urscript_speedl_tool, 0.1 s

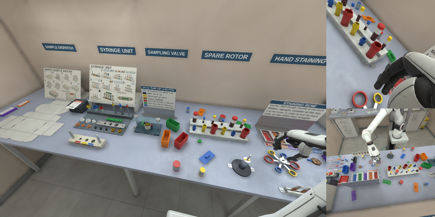R 656 608 387, -1 100 0, -20 -1 98, 48, tips 21 32 177, 34 101 178, 9 101 178, -14 57 94, -30 56 85. Base. Head 11 38. Camera 712, 0 62 79, 100 0 0

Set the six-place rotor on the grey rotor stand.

speedl(in_tool([-0.080, -0.019, 0.027, 0.00, 0.00, 0.00]), a=5)
rq_move(166)
set_thumb([0.000, 0.000, 0.000])
set_index([0.000, 0.000, 0.000])
set_middle([0.000, 0.000, 0.000])
set_ring([0.000, 0.000, 0.000])
set_little([0.000, 0.000, 0.000])
set_base([0.000, 0.000, 0.00])
set_head([0.00, 0.00])
